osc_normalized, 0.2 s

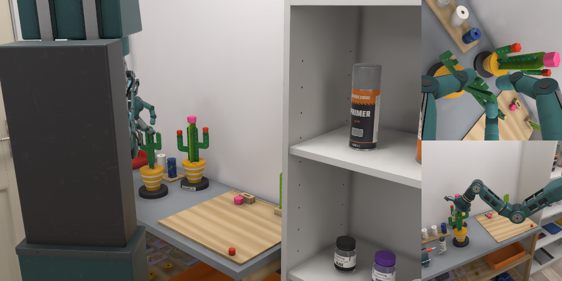R 680 65 260, 54 -42 -73, -26 -91 33, 36, tips 0 -31 152, 13 7 147, -28 16 152. Base. Camera -955 -390 724, 94 14 -30, 13 -99 -3

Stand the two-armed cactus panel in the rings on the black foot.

[-0.008, 0.000, -0.039, 0.000, 0.000, 0.000, 0.71, 0.000, 0.000, 0.000, 0.000, 0.000, 0.000, 0.000, 0.000, 0.000, 0.000, 0.000, 0.000]
